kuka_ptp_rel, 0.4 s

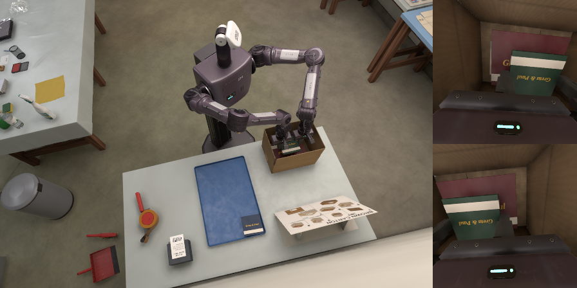R joints 107 -7 -123 83 -59 17 27, 469 63 118, 6 -3 -100, -44 -90 0, 0. L joints 107 32 -128 94 -57 10 -55, 525 177 117, 6 -4 -100, -43 -90 1, 0. Torso joints 785. Base. Camera 832 -534 1492, -41 20 -89, 61 79 -10

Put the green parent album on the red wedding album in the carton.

R: PTP_REL {A1 -6.70, A2 -0.33, A3 -0.48, A4 -3.73, A5 -0.14, A6 -4.58, A7 -2.67}
L: PTP_REL {A1 -6.25, A2 -0.54, A3 0.98, A4 -3.39, A5 1.85, A6 -3.45, A7 -2.10}
L: GRIP(0.4)
